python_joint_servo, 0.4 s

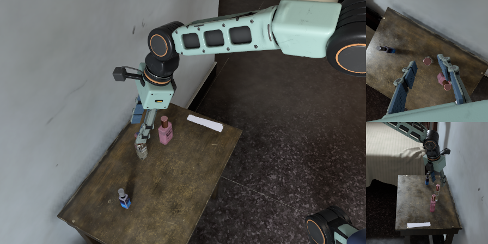R joints -53 74 -13 45 32 49 123, 492 599 653, 2 34 -94, 100 -2 2, 55. Torso joints 205. Camera -27 632 1350, 57 -17 -80, -31 -95 -2
arm.servo_j([-0.921, 1.286, -0.228, 0.783, 0.564, 0.863, 2.146])
arm.gripper.move(0.055)
torso.move(0.205)

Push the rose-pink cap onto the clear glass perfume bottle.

arm.servo_j([-0.923, 1.165, -0.235, 0.876, 0.551, 0.901, 2.139])
